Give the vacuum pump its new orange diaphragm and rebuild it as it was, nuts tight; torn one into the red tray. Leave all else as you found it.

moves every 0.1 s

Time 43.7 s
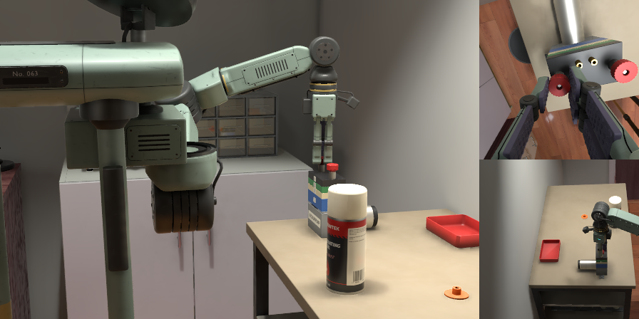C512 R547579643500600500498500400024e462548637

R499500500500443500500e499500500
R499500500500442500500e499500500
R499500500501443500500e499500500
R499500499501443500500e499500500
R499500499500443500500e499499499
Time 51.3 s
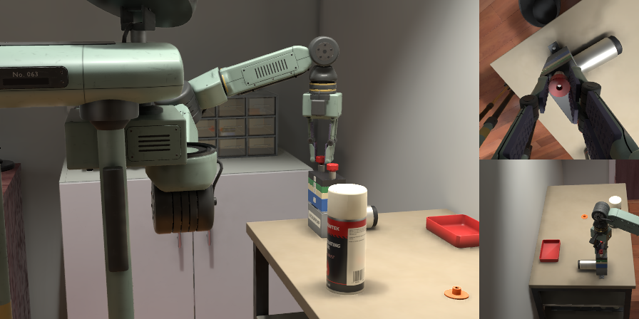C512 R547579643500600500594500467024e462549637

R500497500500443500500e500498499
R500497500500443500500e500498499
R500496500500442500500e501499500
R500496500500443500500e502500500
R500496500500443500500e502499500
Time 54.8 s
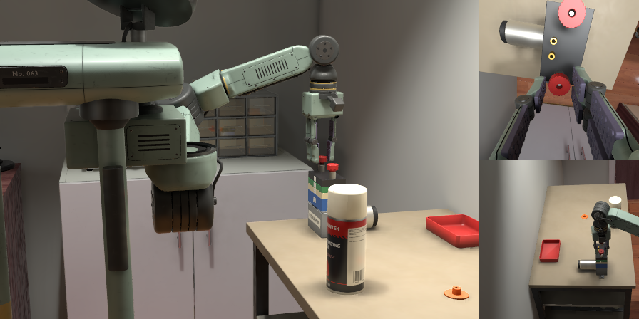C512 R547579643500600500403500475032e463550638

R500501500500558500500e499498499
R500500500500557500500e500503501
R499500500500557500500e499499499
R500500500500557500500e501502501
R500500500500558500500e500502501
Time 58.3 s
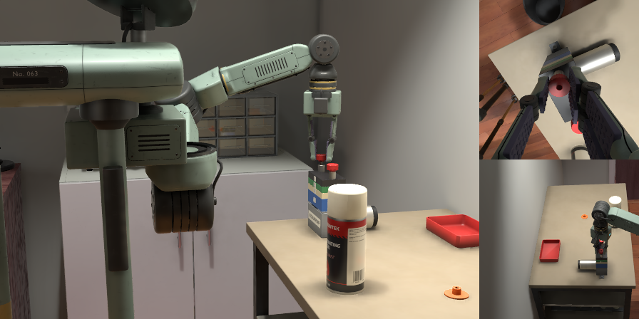C512 R547578643500600500599500489024e463549637

R500500499500444500500e500500500
R500500499500443500500e500500500
R500500500500444500500e500500500
R500500500500445500500e500500500
R500500500500443500500e501500500
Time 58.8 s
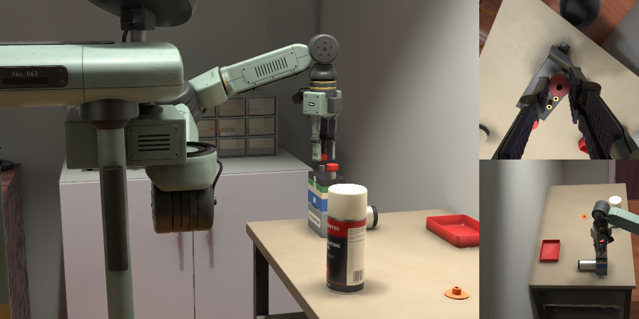C512 R547578643500600500562500579024e463548637

R500500500500448500500e500498499
R500499500500466500500
R500499500500487500500
R500500500
hold
R500500500
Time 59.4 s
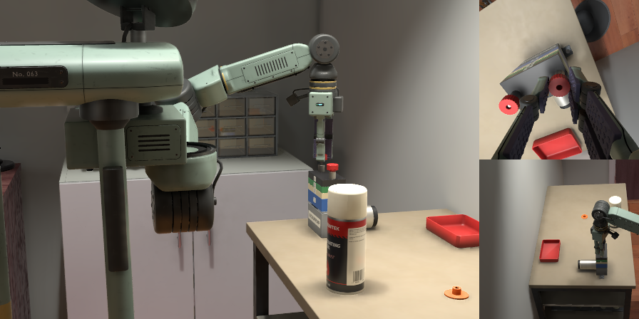C512 R547578643500600500525500597024e462547637

R500496500e503504502
R500493500e504506503
R500491500
R499490500500502500500
R498490500500511500500
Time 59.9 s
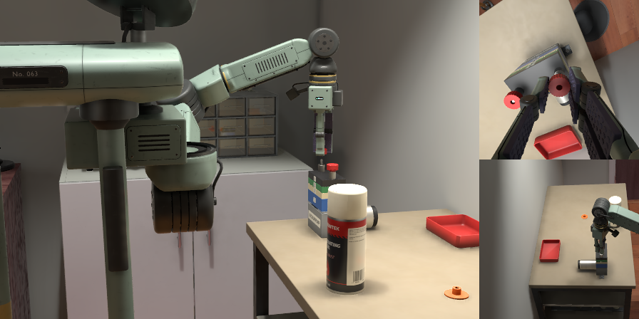C512 R547574643500600500526500596024e464548637

R497492501500523500500e500498499
R491495503500535501500e493499499
R483497504500544501500e486499498
R479499505500549500500e481501498
R479500505499550500500e480501497
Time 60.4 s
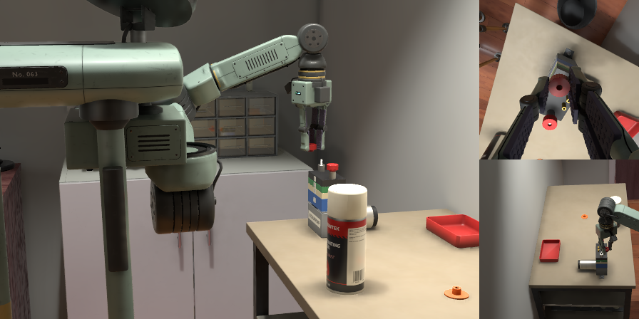C512 R540572645500600500584500554024e459548636

R480500505500549500500e480499496
R479500505500550500500e480500496
R479501505500551500500e480500496
R480502505500551501500e482501496
R482504505500551501500e483499495
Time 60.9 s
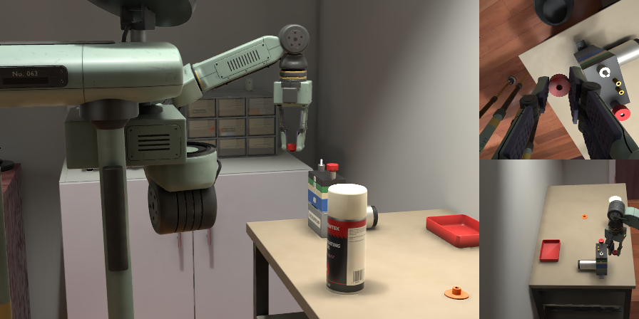C512 R529572647500600500594500467024e448548634

R485506504500549500500e485501496
R487508503500550500500e485502496
R490511502500550500500e488504497
R493514502500550500500e489501496
R495516502500550500500e492507500
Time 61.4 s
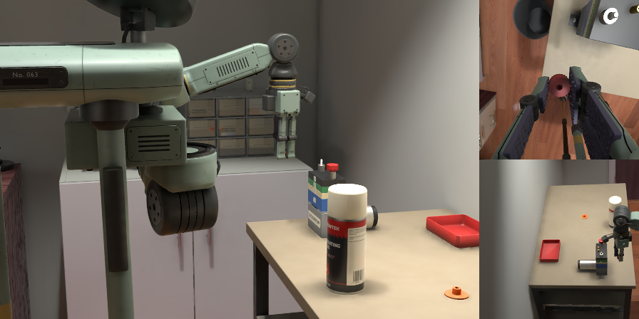C512 R524578649500600500533500405024e441549632

R497518501500551500500e493507501
R499520500500551500500e495509502
R500521500500549500500e495507501
R500522500500550500500e496510502
R500521500500550500500e496507501
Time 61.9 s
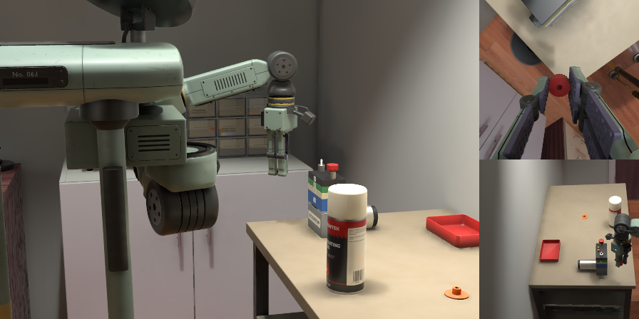C512 R523589649500600500445500417024e438554633

R500521500500550500500e496509502
R500521500500550500500e496506501
R500522500500546500500e497512503
R500528500500533500500
R500534500500519500500
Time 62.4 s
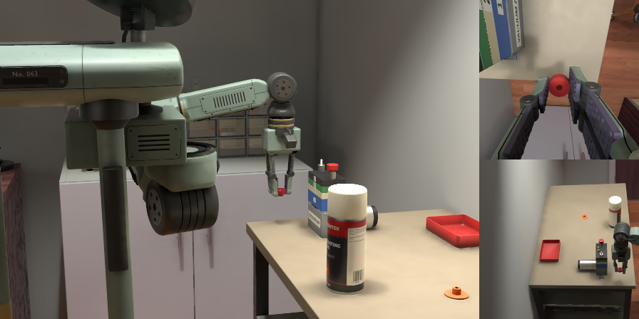C512 R523602649500600500403500477024e436560635

R500535500
R500533500500502500500
R500527500
R500522500
R499515500
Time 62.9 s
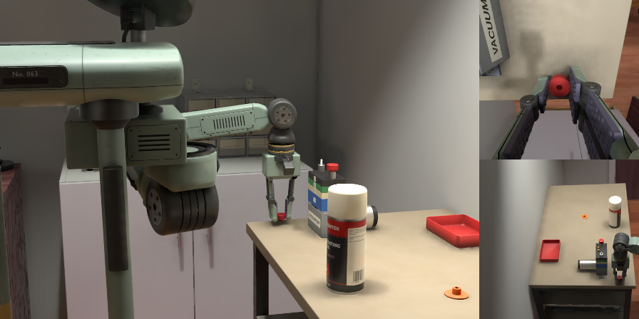C512 R523617649500600500402500481024e435569636

R500509500
R500504500
hold
hold
R500501500
R500502500
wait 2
R500502500500500500516
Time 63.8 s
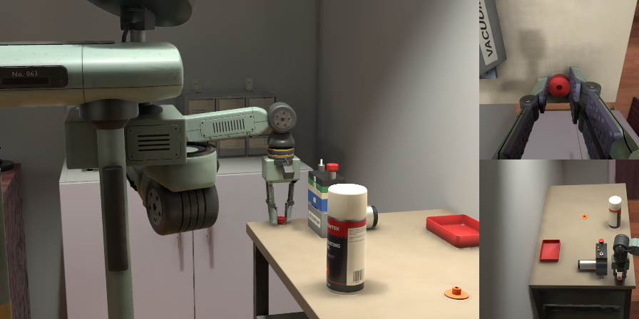C512 R523619649500600500402500481024e435570636

hold
hold
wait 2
R500500500
hold
hold
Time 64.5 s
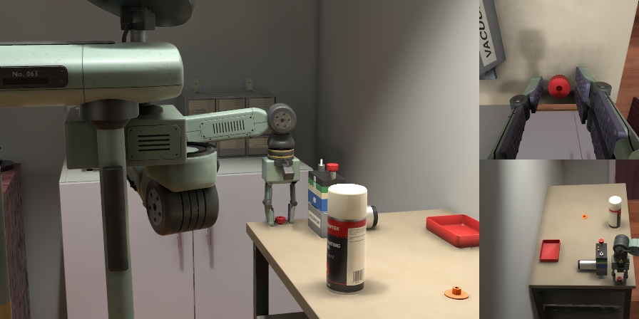C512 R523619649500600500402500481040e434570636

R500494500
R500487500
R500475500
R500465500500501500500e504480497
R500455500500504500500e503463491
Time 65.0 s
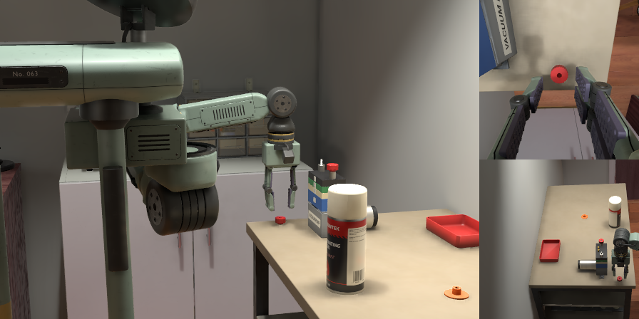C512 R523607649500600500402500482040e435565635

R500450500500510500500e504463490
R500447500500526500500e508476495
R501448500499541500500e512488501
R501450499500549500500e511481497
R504453496500550500500e515480497
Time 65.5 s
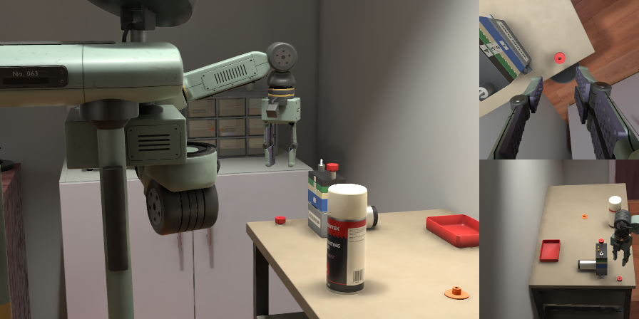C512 R523580649501600500409500542040e439551633

R515464486500547501500e523488503
R527477477500544501500e532497509
R536489469500539500500e537500511
R538496465500534500500e539502510
R537500466500530500500e538501507
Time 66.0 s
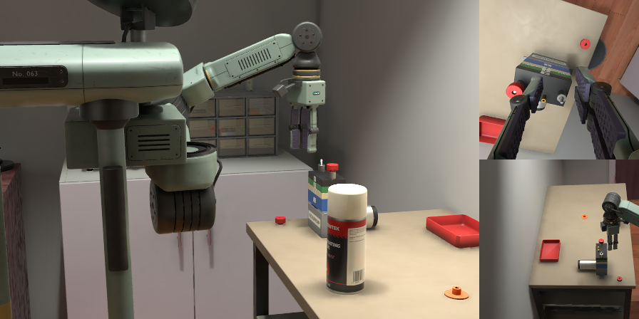C512 R539571635500600500459500591040e455548636

R535502468500529500500
R529506474500527500500
R523511479500524500500
R513516488499519500500
R504518496499513499500
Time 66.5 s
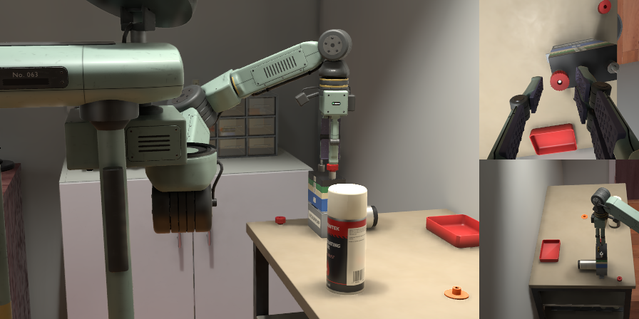C512 R551576624499600500501500600040e470552639

R500515500500507499500
R500509500
R500504500
hold
hold
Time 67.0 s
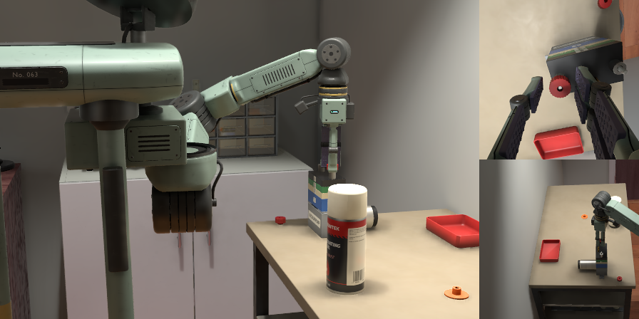C512 R551580624500600500504500600040e470555640

R500500500
hold
R501500500
R502501501500500500460
R502501501
R501500500
hold
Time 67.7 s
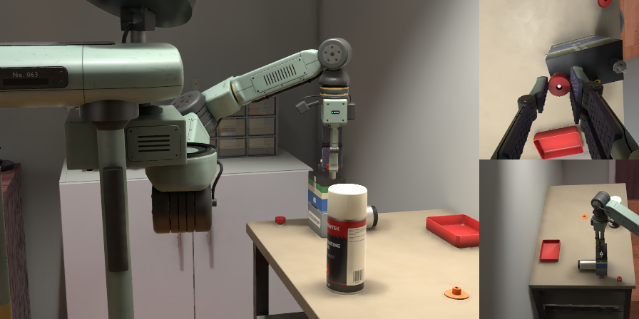C512 R551580624500600500504500600025e470555640

hold
hold
hold
hold
R500500500500498500500
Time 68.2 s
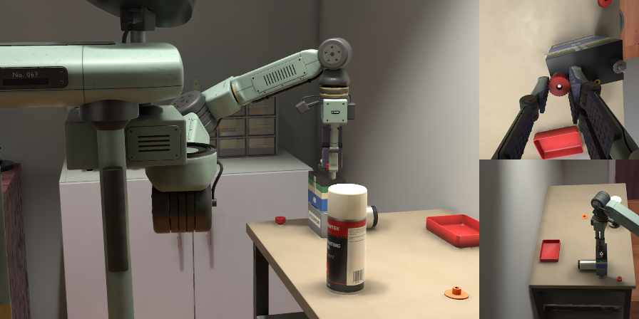C512 R551580624500600500504500600024e470555640

R500500500500492500500
R500500500500483500500e496491497
R500500500500466500500
R500500500500452500500
R500500500500446500500
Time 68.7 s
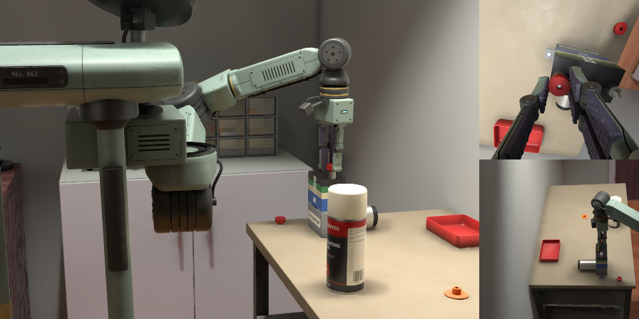C512 R551580624500600500451500587024e468550638

R500500500500445500500e496490495
R500500500500445500500e500500500
R500500500500445500500e501502501
R500500500500444500500e501501501
R500500500500443500500e500500500
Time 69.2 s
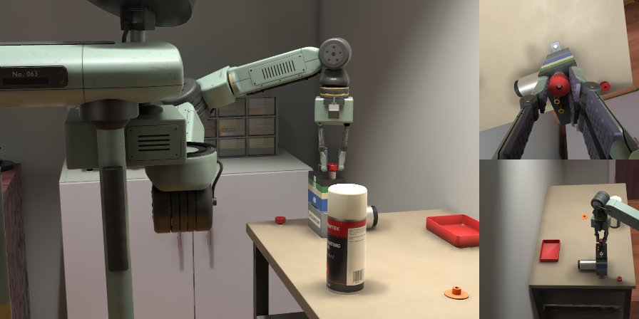C512 R551580624500600500400500504024e467548637

R500500500500445500500e500500500
R500500500500445500500e500502501
R500500500500445500500e500500500
R500500500500443500500e499499499
R500500500500443500500e499500500
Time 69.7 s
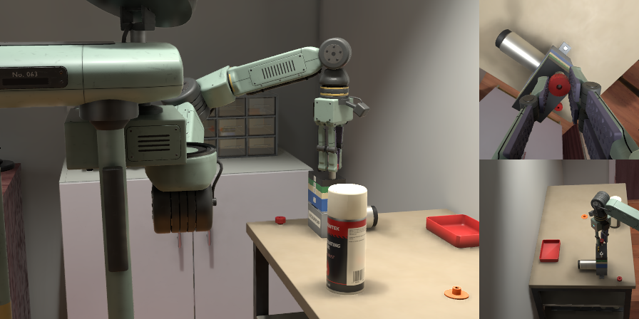C512 R551580624500600500444500417024e467547637

R500500500500444500500e500500500
R500500500500445500500e500500500
R500500500500444500500e500502501
R500500500500444500500e500500500
R500500500500444500500e500500500
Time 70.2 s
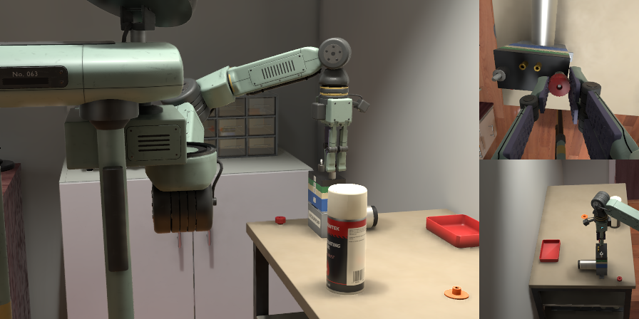C512 R551580624500600500540500409024e467548637

R500500500500444500500e500500500
R500500500501445500500e500500500
R500500500501444500500e500498499
R500500500500444500500e501500500
R500500500500443500500e500500500
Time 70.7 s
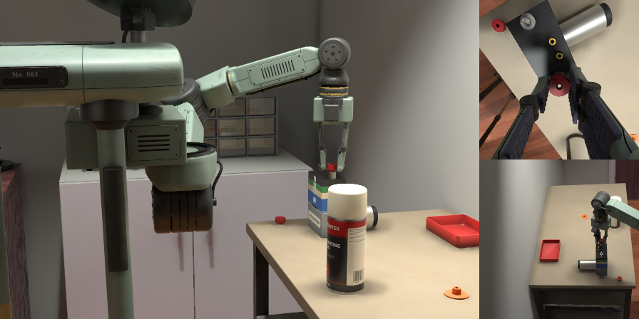C512 R551580624500600500599500485024e467548637

R500500500500445500500e501500500
R500500500500443500500e501499500
R500500500500443500500e501499500
R500500500500443500500e502501500
R500500500500448500500e501499499
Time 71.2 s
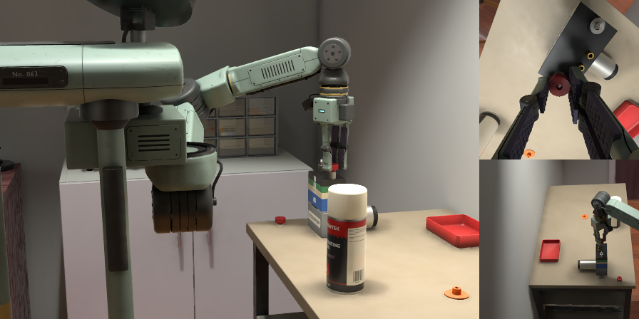C512 R551580624500600500564500577024e467548637

R500500500500467500500
hold
hold
hold
R500500500500507500510
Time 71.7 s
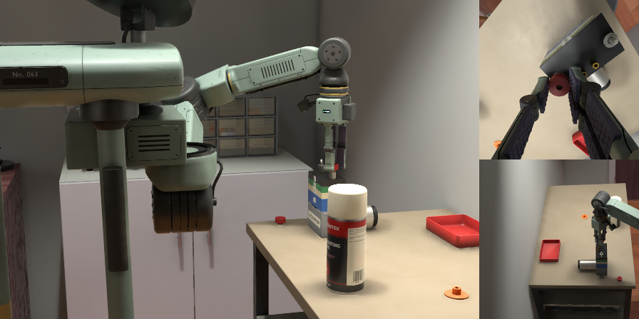C512 R551580624500600500549500587024e466547637

R500500500500518500508
R500500500500534500500e502502501
R500500500500547501500
R500500500500554501500e503506503
R500500500500555500500e502506503
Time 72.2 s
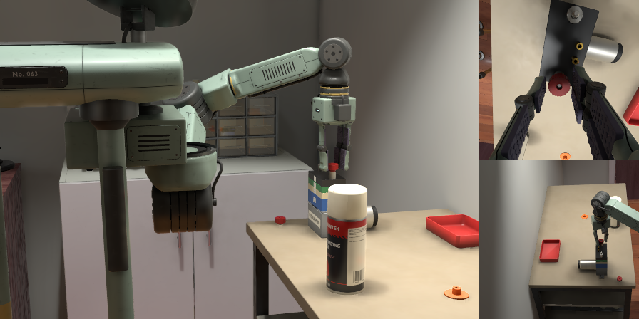C512 R551580624500600500595500531032e468550638

R500500501500556500500e500502501
R500500500500556500500e501503501
R500500500500555500500e499499499
R500500500500555500500e500500500
R500500500500556500500e500499500
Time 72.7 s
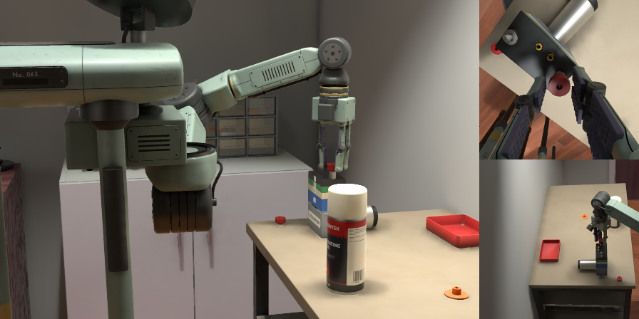C512 R551579624500600500577500436032e468550638

R501500500500556500500e499498499
R500500500500556500500e500500500
R500500500500555500500e499498499
R500500500500556500500e502502501
R500500500500556500500e501501500
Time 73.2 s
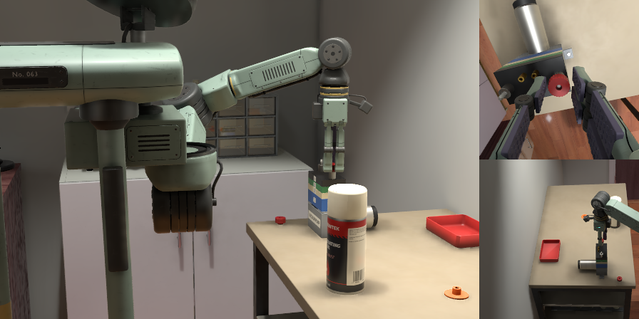C512 R551580624500600500487500401032e468550638

R500500500500556500500e501502501
R500500500500556500500e500499500
R500500500500556500500e500498499
R500500500500557500500e500500500
R500500500500556500500e499498499
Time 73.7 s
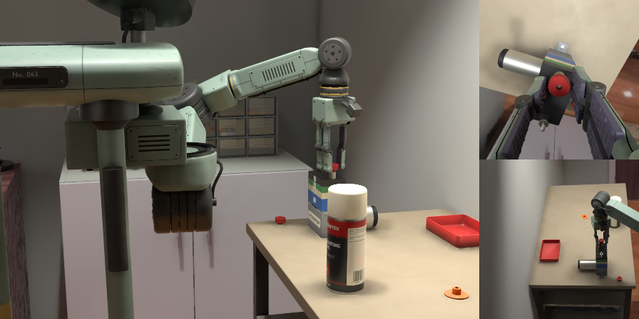C512 R551579624500600500409500459032e468550638

R501500500500556500500e500499500
R500500500500556500500e500500500
R500500500500556500500e502503501
R500500500500555500500e501501500
R500500500500556500500e500500500
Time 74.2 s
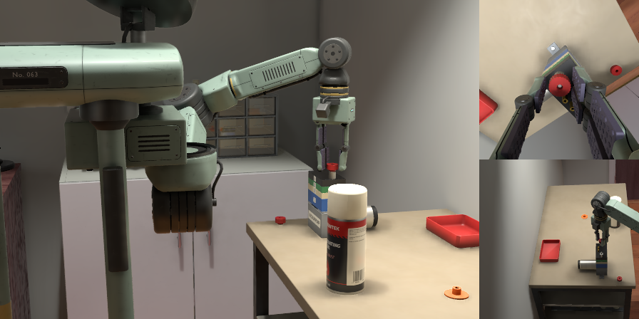C512 R552580624500600500411500546032e468551639

R500500500500557500500e501501501
R500500500500557500500e501502501
R500500500500555500500e502503501
R500500500500551500500
R500500500500534500500
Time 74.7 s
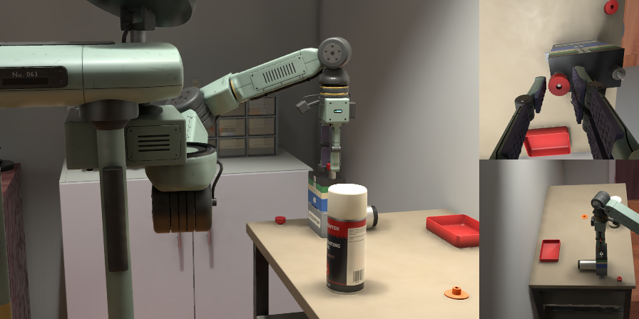C512 R551579624500600500498500600032e469553640

hold
hold
hold
hold
R499500500500493500468
R499500500500483500500e495490496
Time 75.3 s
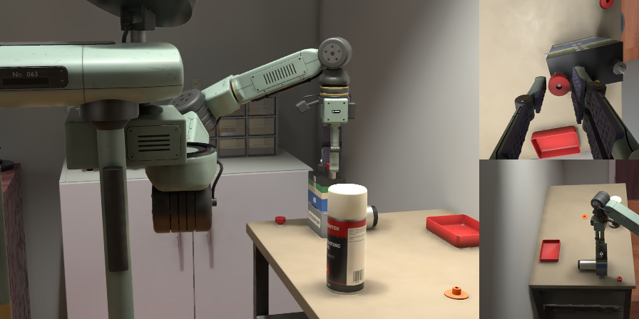C512 R551580624500600500499500600032e470554640

R500500500500466500500
R501500499500452500500
R501500500500445500500e495488495
R500500500500445500500e498495498
R500500500500444500500e500499500
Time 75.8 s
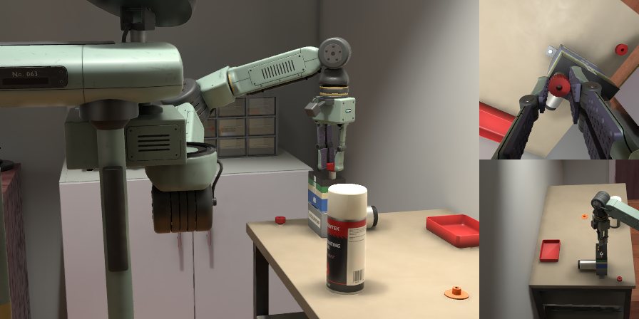C512 R551580624500600500426500567024e467548637

R500500500500445500500e500498499
R500500500500445500500e500499499
R500500500500444500500e501502501
R500500500500444500500e501501501
R500500500500445500500e501500500
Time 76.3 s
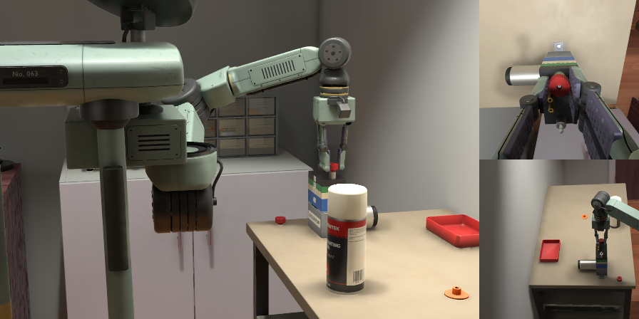C512 R551580624500600500404500473024e467548637

R500500500500445500500e500500500
R500500500500444500500e500500500
R500500500500444500500e500498499
R500500500500443500500e500501500
R499500500500443500500e500501500
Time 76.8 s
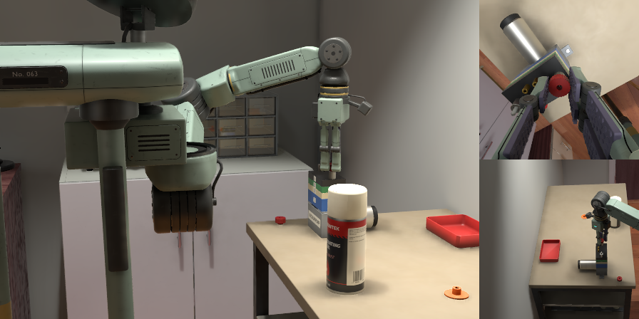C512 R551579624500600500471500404024e467547637

R499500500500444500500e500502501
R499500500500445500500e500500500
R499500500500444500500e500499500
R499500500500444500500e500500500
R499500499500445500500e500500500
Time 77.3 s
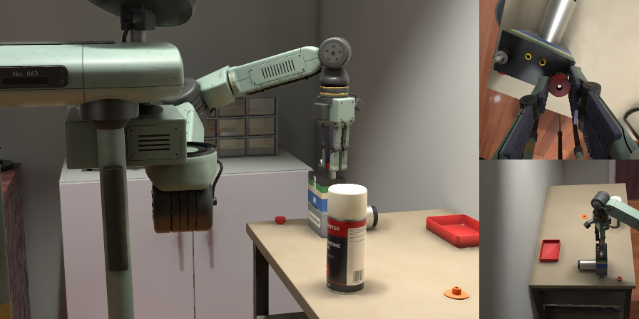C512 R551579625500600500567500426024e467548637

R500500499500445500500e501501500
R500500499500443500500e500500500
R500500499500445500500e499498499
R500500499500444500500e499498499
R500500499500445500500e501501501
